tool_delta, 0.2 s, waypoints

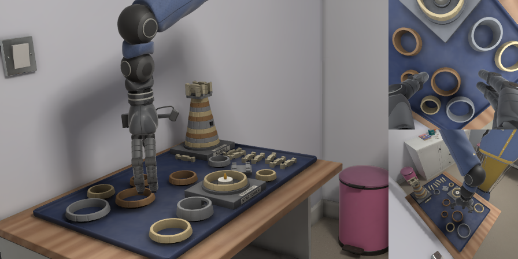R -138 429 1162, 1 100 0, 1 0 -100, 112, tips 0 -68 177, 15 66 178, -15 66 178. Base. Camera 515, -2 27 96, 100 7 0

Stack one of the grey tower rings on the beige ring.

R378527508500499479499t500500500i500500500m500500500 B501500500
